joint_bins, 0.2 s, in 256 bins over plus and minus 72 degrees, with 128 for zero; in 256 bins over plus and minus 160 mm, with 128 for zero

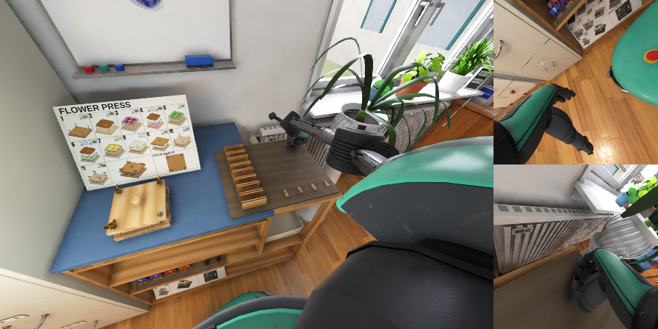R joints 58 46 -64 34 38 -58 80, 539 -622 804, -1 0 -100, 22 -98 0, 2, tips 18 34 106, 19 57 107, 6 43 70, -10 41 63, -21 39 57. L joints -15 39 -54 58 -43 -21 99, 50 374 457, -34 19 -92, -94 -2 34, 96, tips 15 12 123, 21 -106 124, 4 -106 125, -13 -107 122, -28 -104 102. Torso joints 310. Base. Head -33 43. Camera 96 -45 1368, 57 -40 -72, -54 -84 3

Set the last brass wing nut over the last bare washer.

128 130 128 132 128 126 129 0 128 128 128 128 128 128 128 128 127 128 128 128 128 129 127 128 128 128 128 128 128 128 255 128 128 128 128 128 128 128 128 128 128 128 128 128 128 128 128 128 128 128 128 128
